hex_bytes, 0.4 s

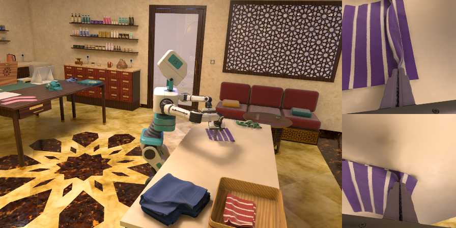R 426 812 2007, 6 84 53, -100 8 -2, 2. L 422 812 2280, 8 86 -50, -100 8 -1, 2. Base. Camera 857, 1 30 95, 100 -5 0

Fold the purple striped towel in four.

87584F8B97C080A824FA07918508BD7C47FC7DDF95800800800
